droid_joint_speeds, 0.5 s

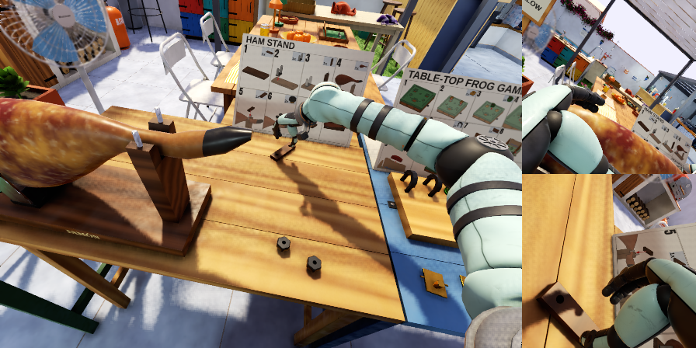R joints 76 69 -62 79 92 -57 17, 673 -327 56, 7 -15 -99, 90 44 0, 44, tips 13 11 104, 18 67 105, 3 67 105. L joints 85 97 -82 90 -141 -55 -8, 570 306 288, -6 -100 -6, -100 7 -6, 81, tips 12 18 99, 18 -97 100, 4 -98 101. Torso joints 161. Base. Head -21 34. Camera 199 -31 474, 62 -30 -73, -35 -93 9

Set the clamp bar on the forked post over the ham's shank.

[-0.12, -0.08, -0.01, -0.07, -0.13, 0.16, -0.04, 0.45, 0.000, 0.000, 0.000, 0.000, 0.000, 0.000, 0.000, 0.000, 0.000, 0.00, 0.00, 0.00, 0.00, 0.00, 0.00, 0.00, 0.00, 0.000, 0.000, 0.000, 0.000, 0.000, 0.000, 0.000, 0.000, 0.000, 0.000, 0.000, 0.000, 0.000, 0.00, 0.00]
